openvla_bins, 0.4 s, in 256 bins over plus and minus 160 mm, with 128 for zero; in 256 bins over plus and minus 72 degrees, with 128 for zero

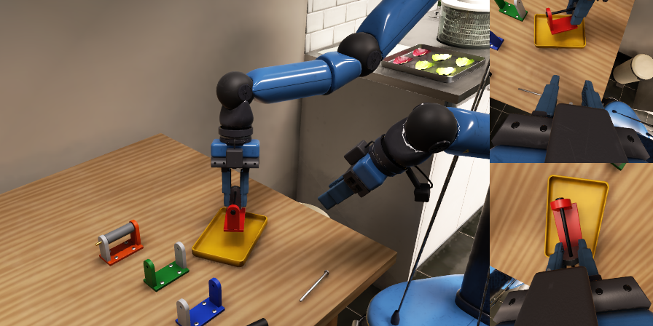R -19 75 1043, -1 97 25, -100 -2 4, 24. L 161 57 924, -56 50 67, 52 -42 75, 40. Camera 649, 0 -87 -49

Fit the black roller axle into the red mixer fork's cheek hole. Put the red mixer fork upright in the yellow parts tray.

124 153 139 128 131 130 0 128 128 128 128 128 128 108
